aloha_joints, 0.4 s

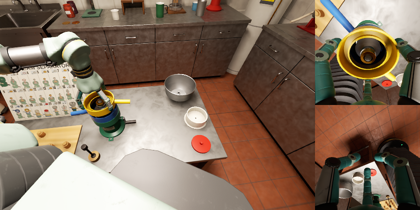R joints 112 59 -104 90 -117 116 18, 501 -401 1070, 0 0 -100, -89 45 0, 37, tips 0 -27 147, 23 13 146, -23 13 146. L joints 124 82 -126 124 -120 104 27, 343 419 975, 0 0 -100, 94 33 0, 121, tips 0 70 148, 60 -33 147, -59 -33 147. Torso joints 381. Base. Head 24 50. Camera 96 31 1411, 59 26 -77, 40 -92 0
[2.168, 1.440, -2.199, 2.171, -2.098, 1.813, 0.476, 0.85, 0.000, 0.070, 0.148, 0.060, -0.033, 0.147, -0.059, -0.033, 0.147, 1.956, 1.026, -1.820, 1.564, -2.050, 2.024, 0.314, 0.26, 0.000, -0.027, 0.147, 0.023, 0.013, 0.146, -0.023, 0.013, 0.146, 0.381, 0.000, 0.000, 0.000, 0.413, 0.874]

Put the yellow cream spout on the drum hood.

[2.124, 1.439, -2.208, 2.171, -2.105, 1.754, 0.506, 0.75, 0.000, 0.048, 0.150, 0.029, -0.015, 0.147, -0.029, -0.015, 0.147, 1.956, 1.026, -1.820, 1.565, -2.050, 2.024, 0.314, 0.26, 0.000, -0.027, 0.147, 0.023, 0.014, 0.146, -0.023, 0.013, 0.146, 0.381, 0.000, 0.000, 0.000, 0.413, 0.874]
